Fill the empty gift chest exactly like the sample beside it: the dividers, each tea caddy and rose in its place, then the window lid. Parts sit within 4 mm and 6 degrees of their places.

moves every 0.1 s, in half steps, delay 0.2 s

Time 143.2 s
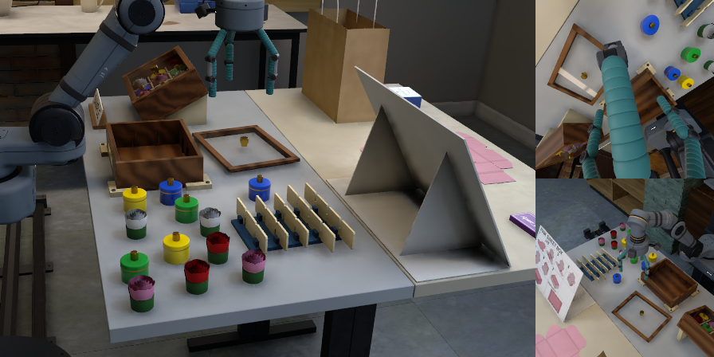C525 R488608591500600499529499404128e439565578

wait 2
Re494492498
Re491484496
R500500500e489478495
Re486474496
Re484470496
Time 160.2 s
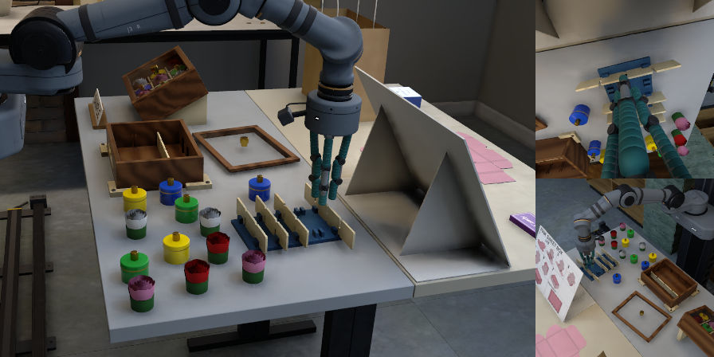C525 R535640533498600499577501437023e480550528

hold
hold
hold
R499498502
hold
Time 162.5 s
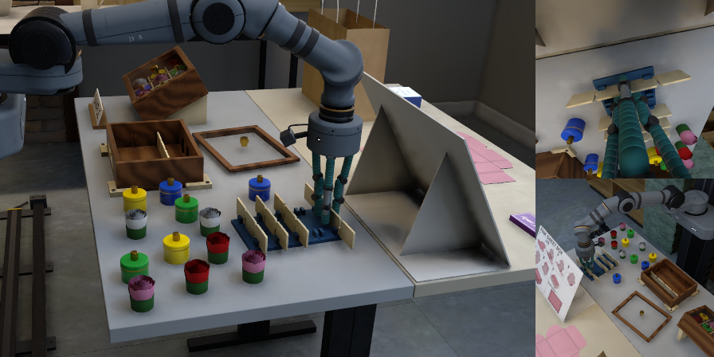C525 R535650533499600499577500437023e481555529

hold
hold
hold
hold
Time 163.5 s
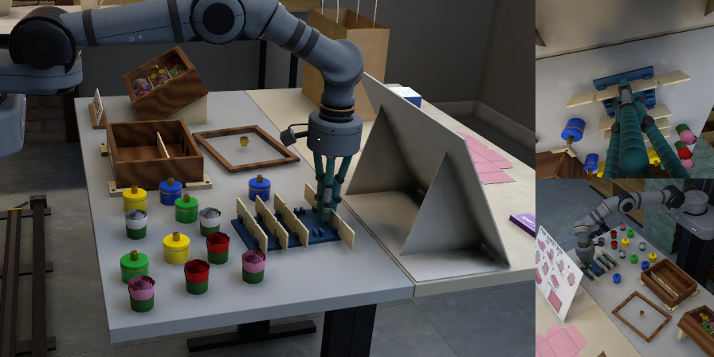C525 R535649533499600499577500437009e481554529

R497418501
R481424509
R460442522
R434464537
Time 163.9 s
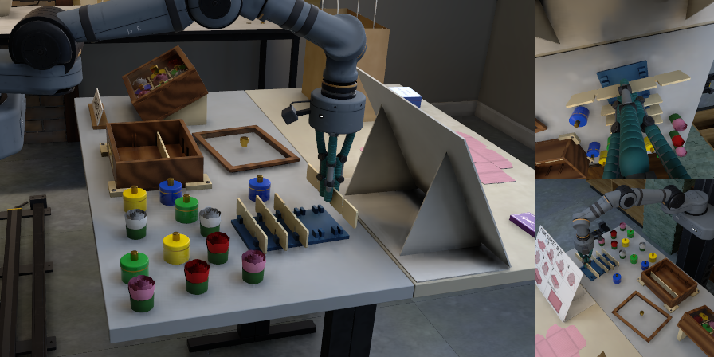C525 R535634534500600499577499437009e478544529

R414484548
R406496552497502501500
R403502550
R403504550499502502500
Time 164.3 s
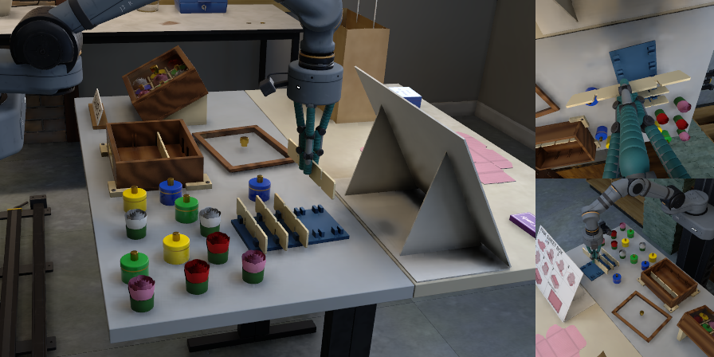C525 R520627542501600499577499437009e466525534

R405502551499502502500
R404502553497502501500
R404504553
R405504551497502503500
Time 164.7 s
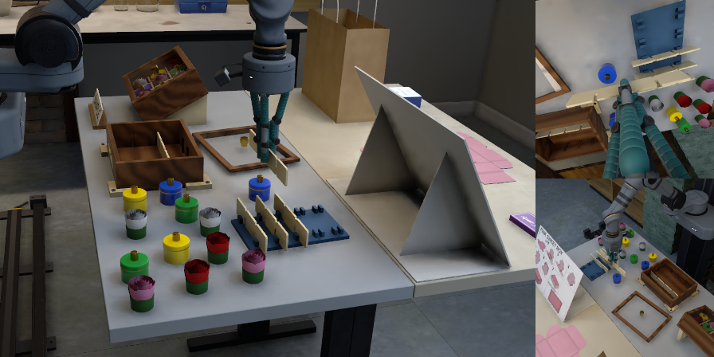C525 R499628554502600498576497436009e454515542

R405502551
R406502552
R406502552499502502500
R406502552
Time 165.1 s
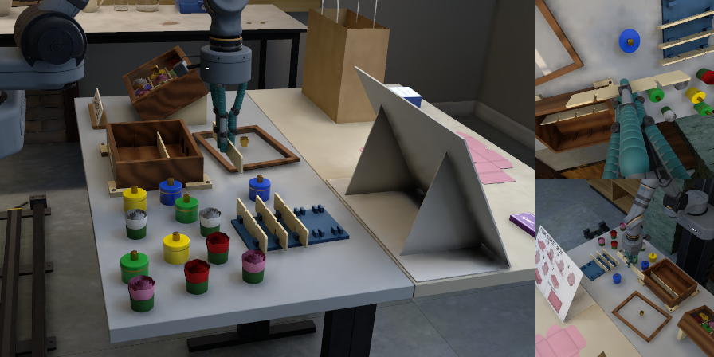C525 R478629566501600496576496435009e443509551

R405502551497502501500
R405502551
R406502553
R408502552500502500500
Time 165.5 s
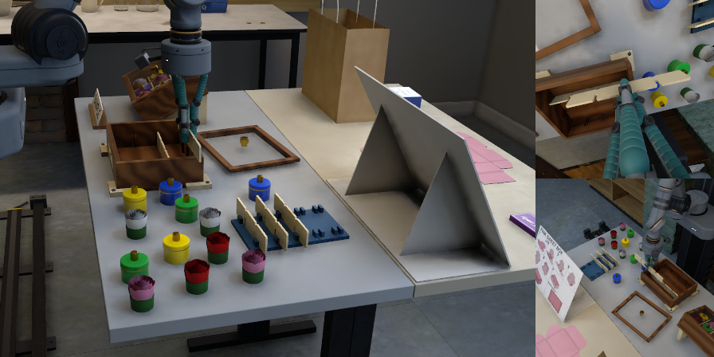C525 R457629577502600494575495434009e431506561

R413502546
R432502537499502502500
R455502524
R480502511499500502500
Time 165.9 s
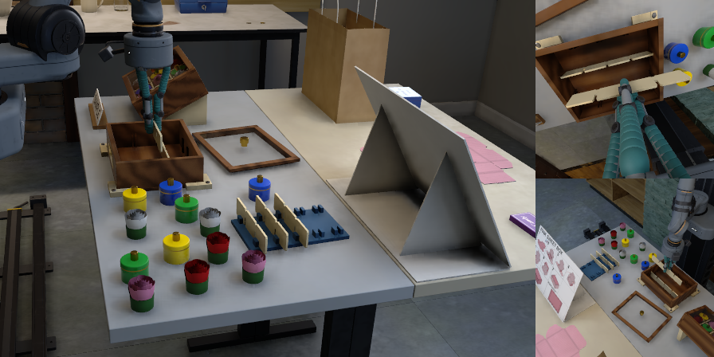C525 R438629588503600494574494433009e420505569

R495500502
hold
hold
hold
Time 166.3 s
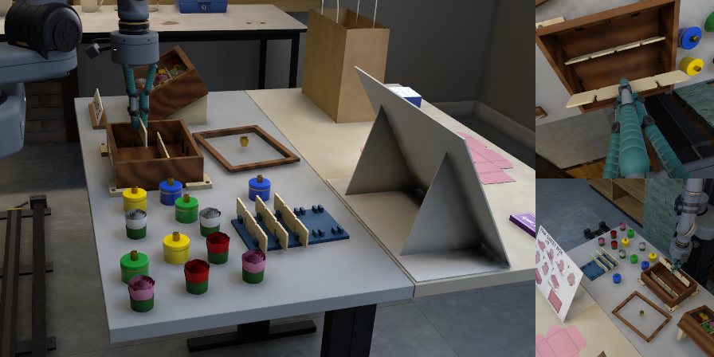C525 R434630590502600493574494433009e418505571

hold
R500510500
R499518502
R500524504
R500524506
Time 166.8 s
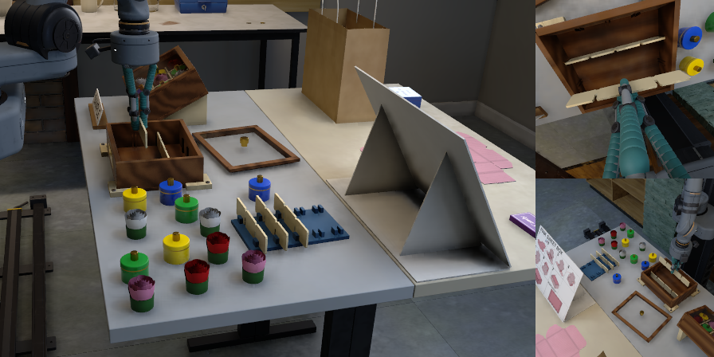C525 R434631590502600493574494433009e419506572

R500520506503500499500
R498518504506500500500
R498520499508500501500
R503524497508498501500
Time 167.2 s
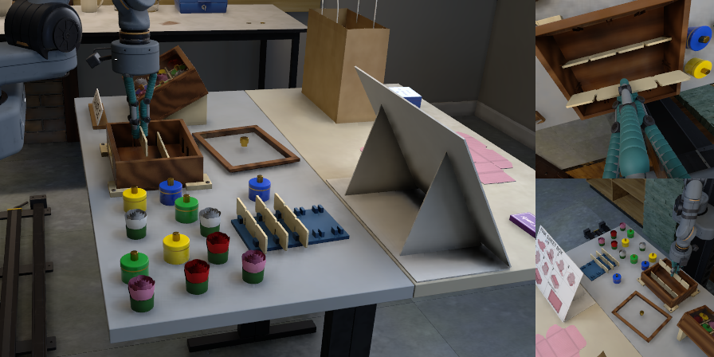C525 R434636591502600494574495433009e422508576

R504530495
R502534496502500501500
R499536497
R499544497e522536520
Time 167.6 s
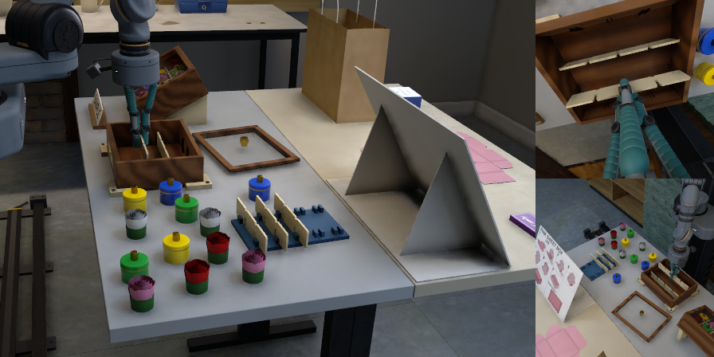C525 R434642591501600499575499434009e426511579

R501550498e522542520
R499542497e515536517
R500532500e509528510
Re504518506
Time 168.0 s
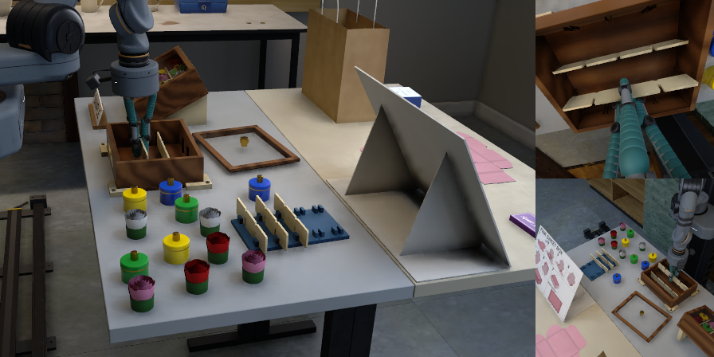C525 R434647590501600501575500434010e429516581

hold
hold
hold
R502496501
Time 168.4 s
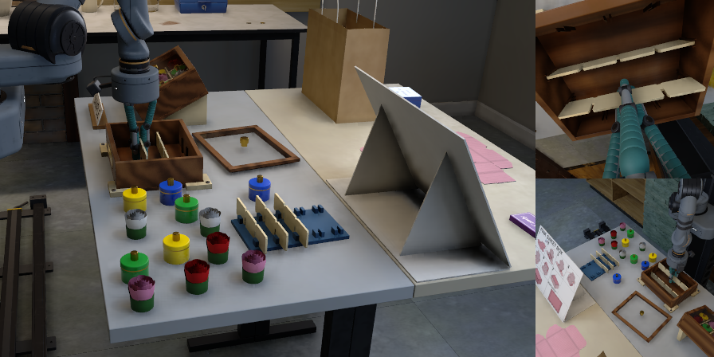C525 R434649590501600500575499433008e429518582

R504482502
R504470502
R501464498
R502460501e477470477
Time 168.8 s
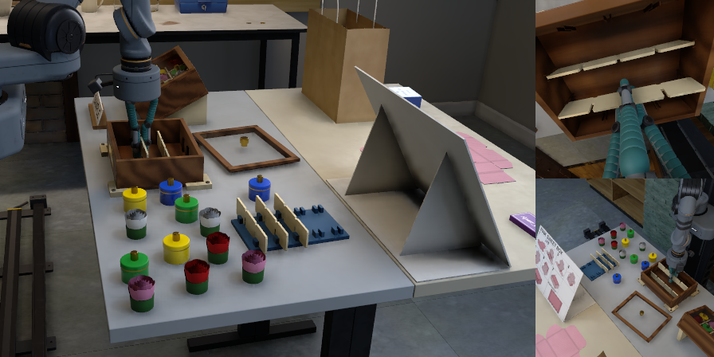C525 R434647590500600500575500433008e429515583

R501454503
R500450506
R499454502
R498460499498500499500
